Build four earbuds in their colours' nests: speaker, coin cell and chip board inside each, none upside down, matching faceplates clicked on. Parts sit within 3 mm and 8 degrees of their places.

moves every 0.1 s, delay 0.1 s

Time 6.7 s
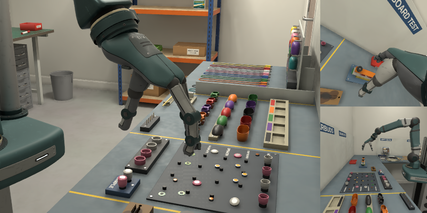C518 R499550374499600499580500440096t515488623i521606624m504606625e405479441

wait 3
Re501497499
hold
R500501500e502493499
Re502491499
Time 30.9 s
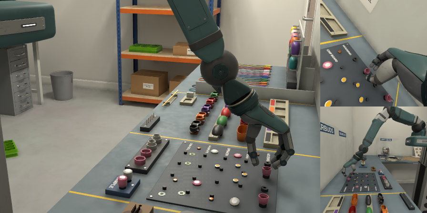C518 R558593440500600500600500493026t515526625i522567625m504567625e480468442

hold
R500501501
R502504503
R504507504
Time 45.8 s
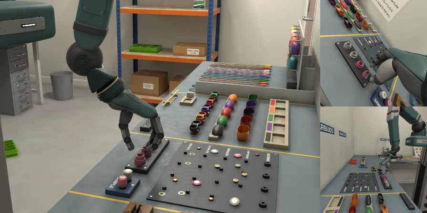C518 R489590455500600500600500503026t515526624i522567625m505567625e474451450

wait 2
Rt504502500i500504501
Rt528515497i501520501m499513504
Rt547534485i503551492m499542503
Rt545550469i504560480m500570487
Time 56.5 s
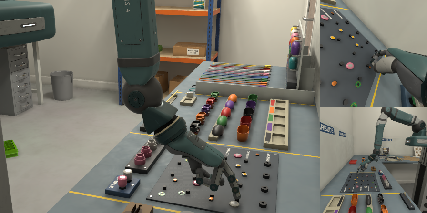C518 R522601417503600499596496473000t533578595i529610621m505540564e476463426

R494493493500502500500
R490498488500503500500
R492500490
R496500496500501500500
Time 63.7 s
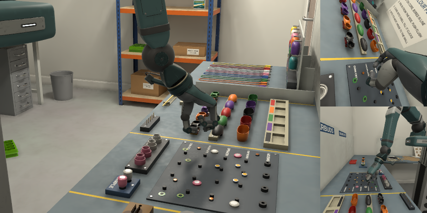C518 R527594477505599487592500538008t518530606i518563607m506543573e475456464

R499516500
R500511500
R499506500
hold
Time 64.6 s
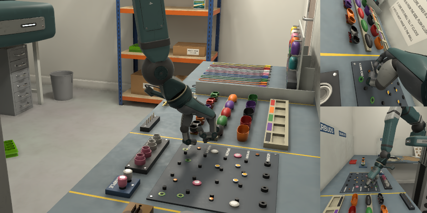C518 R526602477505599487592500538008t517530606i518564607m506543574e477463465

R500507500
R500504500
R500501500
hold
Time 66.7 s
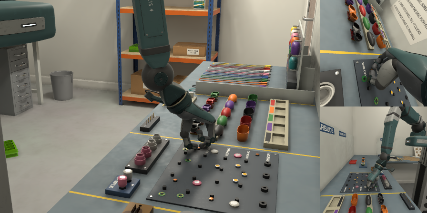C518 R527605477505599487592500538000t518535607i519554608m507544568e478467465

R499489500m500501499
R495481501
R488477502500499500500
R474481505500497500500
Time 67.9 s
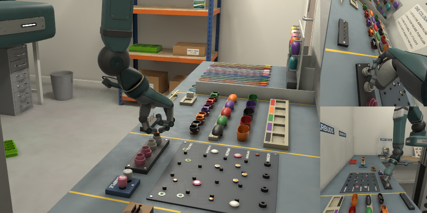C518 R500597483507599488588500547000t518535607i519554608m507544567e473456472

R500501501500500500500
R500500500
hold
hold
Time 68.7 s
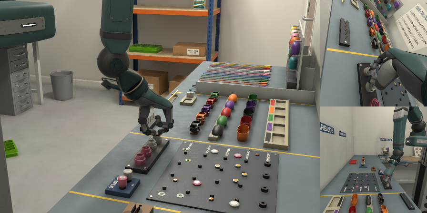C518 R500598483507599488588500547000t518534607i519555608m507544567e473457472

Rt500496500i499508500m500499503
Rt500499500m500499505
Rm500500506
R500499500i499501500m500500504
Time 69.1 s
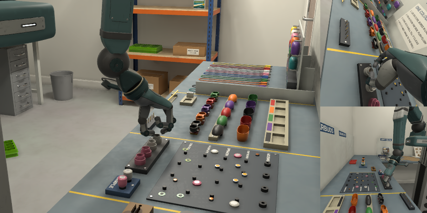C518 R500598483507599488588500547008t518530607i519563608m507543570e473457472

R501494498502503501500
R501489495503506502500m500500501
R501491496502505501500
hold
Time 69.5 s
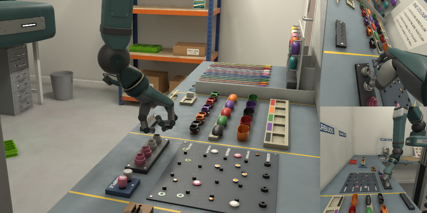C518 R500595482504599490590500543008t518530607i518564608m507544573e472455471

R500500500500500500500m500500501
hold
R501500499
R506500498500501500500
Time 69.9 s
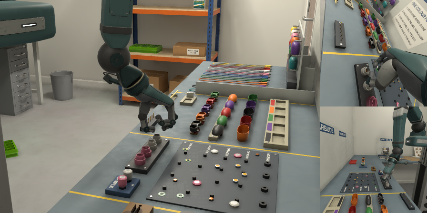C518 R500595482504599490591500542008t518530607i518564608m507543574e472454471

R513500497500502500500
R522500495500502500500
R531499493499502499500
R541499491497500498500
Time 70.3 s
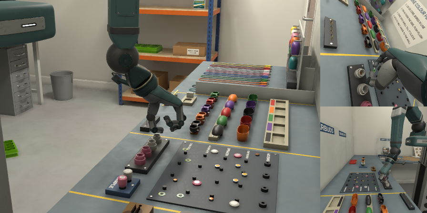C518 R507595480504599490592500540008t518530607i518564608m507543574e473454469

R548499490495497498500
R551500489493495497500
R551500488493494496500
R551499488493494496500
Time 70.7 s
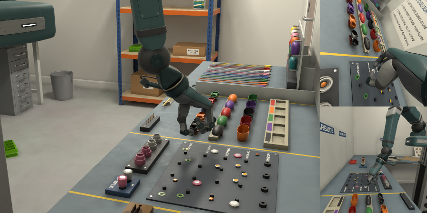C518 R527595476508598482590500544008t518530607i518564608m507543574e475457465

R551499489493494496500
R552499489493494496500
R550500489494495496500
R543505490496498497500
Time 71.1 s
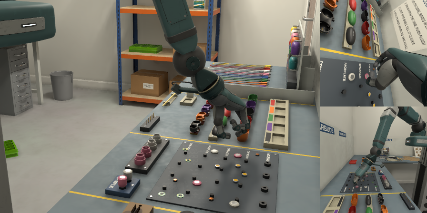C518 R552594470516595472585501552008t518530607i518564608m507543574e479466460

R534511492
R521514495499500498500
R509514498
R502508500
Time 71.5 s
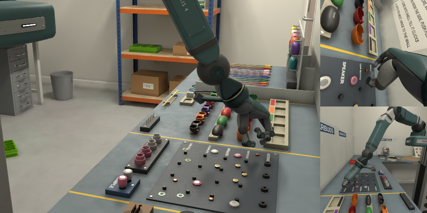C518 R562599468518594471585501553008t518530607i518564608m507544574e481475459

R500503500
hold
hold
R500505500
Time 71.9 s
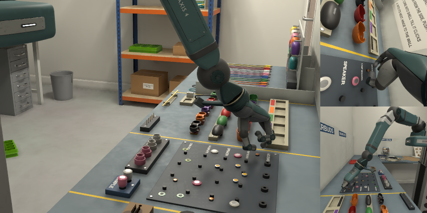C518 R562601468518594471585500553008t518530607i518564608m507543574e481477459

R500510500
R499511500
R500508500
hold
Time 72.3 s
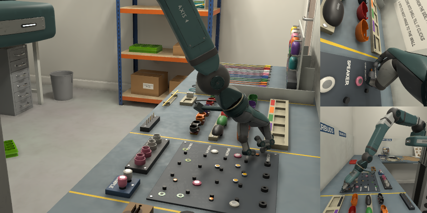C518 R563604468518594471585500553008t518530607i518564608m507543574e481481459

hold
Rt500505500i501495500
hold
Ri501495500
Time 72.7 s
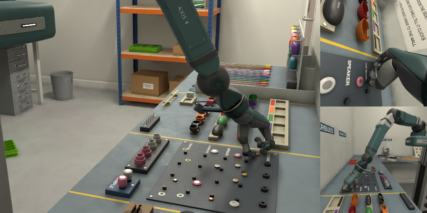C518 R563605468518594471585500553005t518533607i518561608m507544574e481481459

Ri500495500
Rt500501500i500495500
Rt500502500i500495500
Rt500501500i501497500
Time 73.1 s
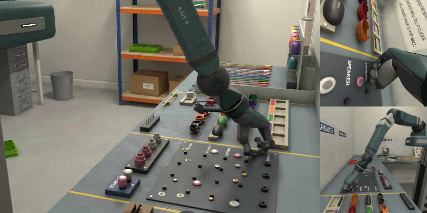C518 R563605468518594471585500553000t518535607i519555608m507544574e481481459

R499501500t500500498i500498498m500500499
Rt500501498m500500497
Rt500503498i500497498
Rm500500497
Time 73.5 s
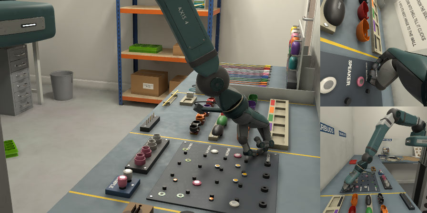C518 R562605468518594471585500553000t517535606i519554607m507544572e481481459

Rm500500497
hold
R500499500m500500497
R500494500
R499487500
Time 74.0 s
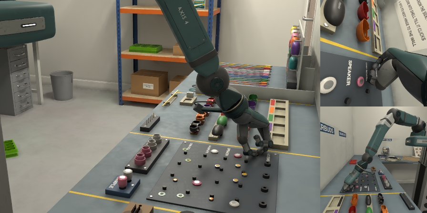C518 R562605468518594471585500553000t517535606i519554608m507544569e481481459

R494479500
R485475501
R470481502500499500500
R455491503500498500500
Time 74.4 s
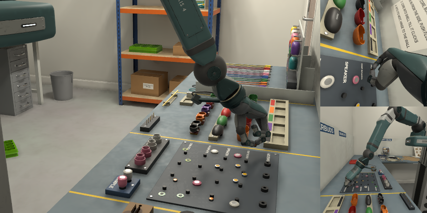C518 R559597468518594471585500553000t517535606i519554608m507544567e480472459

R448497503500498501500
R446499504500498501500
R446500504500497501500
R447501503500497500500
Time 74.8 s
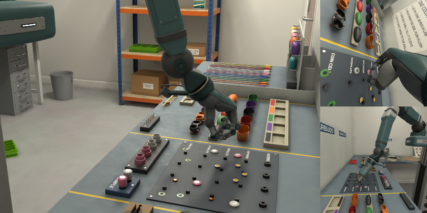C518 R539594470519594472583500555000t517535606i519554608m507544567e477461461

R446501504500497500500
R447500504500497501500
R448500504500496501500
R452501503500496500500
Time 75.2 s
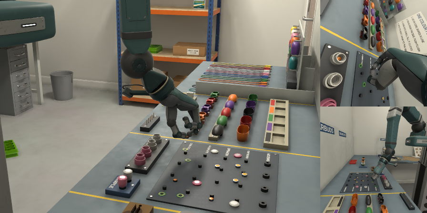C518 R513594472521594473580500559000t517535606i519554608m507544567e474456465

R460503502500497500500
R471505502500498501500
R484507502
R493507501500499500500
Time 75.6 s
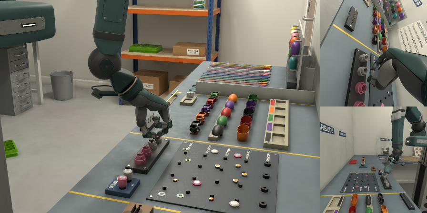C518 R499595473522594473578500563000t517535606i519554608m507544567e474457468

R497505500
hold
hold
hold
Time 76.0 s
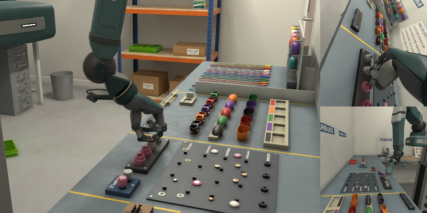C518 R497597473522594473577500563000t517535606i519554608m507544567e475459468

R501500501
hold
R500499501
hold
hold
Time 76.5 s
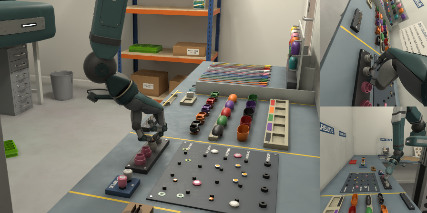C518 R497597473522594474577500563000t517535606i519554608m507544567e475459469

hold
Rt501502499i500499499
Rt500499500i500499500
Rt500498500i500502500
Rt500495501i500505500
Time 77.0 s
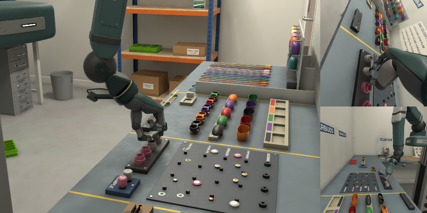C518 R497597473522594474577500563000t518535606i519554608m507544567e475459469

Rt500495500i499509500m500500502
Rt500498500m500500504
Rm500500505
Rm499500504
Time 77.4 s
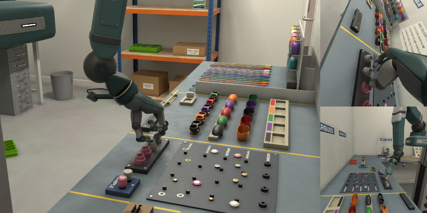C518 R497597473522594474577500563008t518530606i518562608m507544569e475459469

R500499499502503502500
R501497498506509504500m500500502
R501496497508513506500
R501496497509515506500m500500501
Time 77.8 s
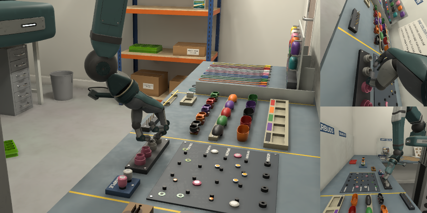C518 R497597473516596477582499557008t518530607i518564608m506543574e474457467

R501495497510515506500
R501495497510515505500
R500497497507512503500
R500498498
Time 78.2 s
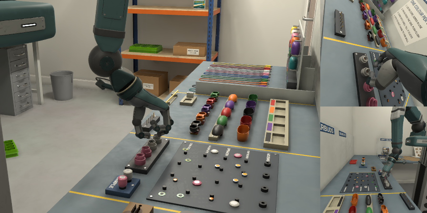C518 R497595472505599489593500537008t518530607i518564608m506543574e474454465

hold
R500500500500500500500
hold
R501500497500501500500
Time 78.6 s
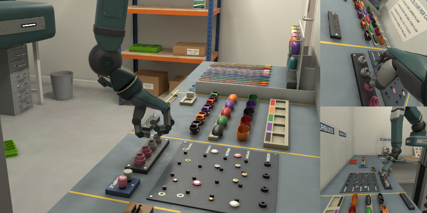C518 R497595472504599490594500535008t518530607i518564608m506543574e474454465

R503500492500502500500
R504500485501506500500
R506500479503510501500
R507499476504513501500
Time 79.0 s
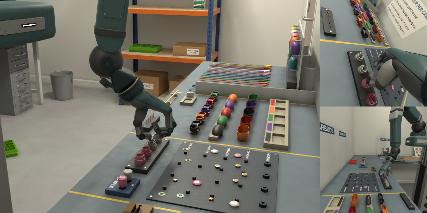C518 R498595468503600491596500529008t518530607i518564608m506543574e474454462

R507499476506515501500
R506500478507516501500
R505500479507516501500
R505500480507515501500
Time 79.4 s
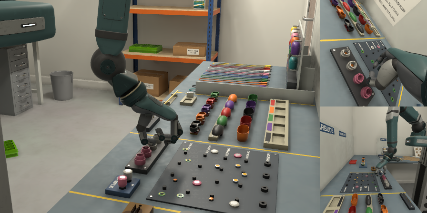C518 R501595459500600500600500507008t518530607i518564608m506543574e475454454

R505500481507515500500
R504500481508516499500
R504500481508516499500
R504500480507515498500
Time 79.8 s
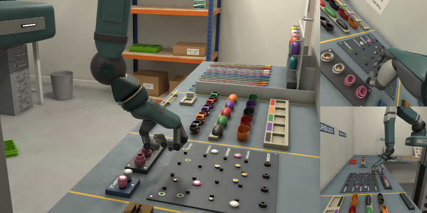C518 R503595452502599511599500484008t518530607i518564608m506543574e476454448

R505500480507515498500
R505501479508516498500
R505501478507516497500
R505504477506515496500
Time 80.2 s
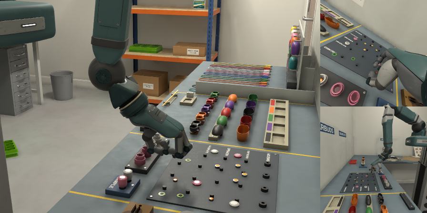C518 R505595444508597521592500462008t518530607i518564608m506543574e476456441

R506509476506513497500
R505513480504510498500
R503514488502505499500
R500512495
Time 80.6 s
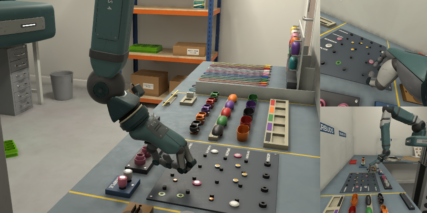C518 R508600436516595526584500446008t518530607i518564608m506543574e477462434

hold
hold
hold
hold
R502503501
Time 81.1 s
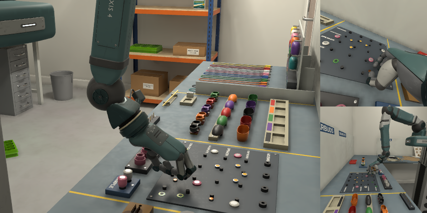C518 R508601435516595526584500446008t518530607i518564608m506543574e478464433

R504506503500499500500
R504508503
R502508501
R501507500
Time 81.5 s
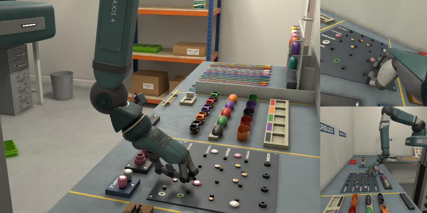C518 R509604436516595526585500447008t518530607i518564608m506543574e478466434

R501504500
R500502500
hold
Rt500505500i500495500
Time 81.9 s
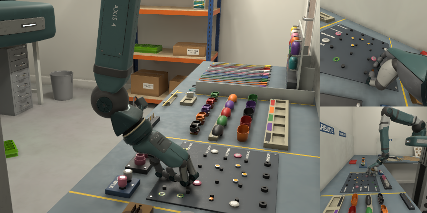C518 R509605436516595526585500447008t518530607i518564608m506543574e479468434

hold
Ri501495500
Ri501495500
Rt500501500i501495500
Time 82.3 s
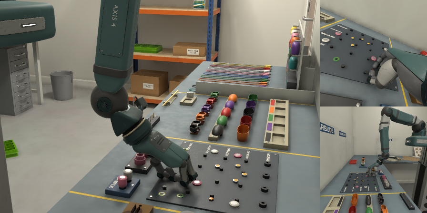C518 R509605436516595526585500447001t518535607i518559608m506543574e479468434

Rt500501500i500495500
Rt500499500i500499500
Rt500500498i500498498m500500499
Rt500501498m500500497
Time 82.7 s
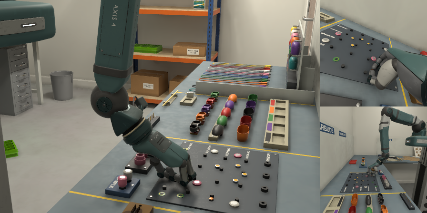C518 R509605436516595526585500447000t518535607i519555609m506543574e479468434

Rt500503498i500497498
Rm500500497
Rt500503499m500500497
Rt500502499i500497499m500500497
